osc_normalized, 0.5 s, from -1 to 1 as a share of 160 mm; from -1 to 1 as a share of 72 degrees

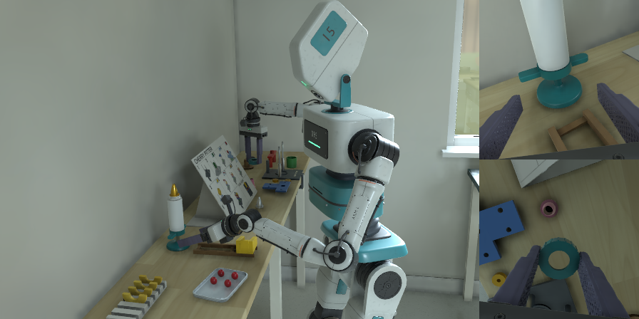R 172 -693 121, 0 -2 -100, 59 -81 1, 52. L 558 -72 48, 61 -68 -42, -75 -66 -1, 103. Base. Camera 747 1501 739, -22 -94 -26, -97 24 -4

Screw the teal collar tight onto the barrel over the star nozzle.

[0.197, 0.681, 0.277, 0.001, -0.001, 0.347, 0.44, 0.000, 0.000, 0.000, 0.000, 0.000, 0.000, -0.62, 0.000, 0.000, 0.000]
